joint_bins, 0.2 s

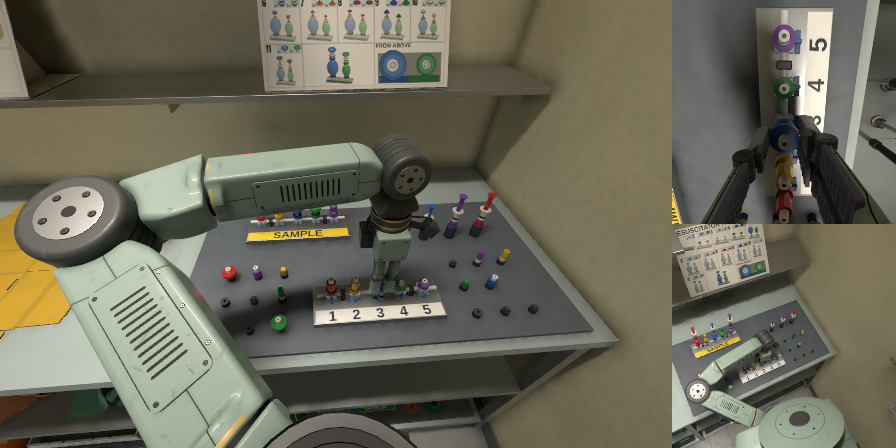R joints -56 106 77 128 69 90 10, 577 -71 91, 0 0 -100, -99 -11 0, 29. Torso joints 559. Base. Camera 239 3 535, 74 3 -67, 4 -100 0

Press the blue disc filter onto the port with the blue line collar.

128 128 128 128 128 128 128 83 128 128 128 128
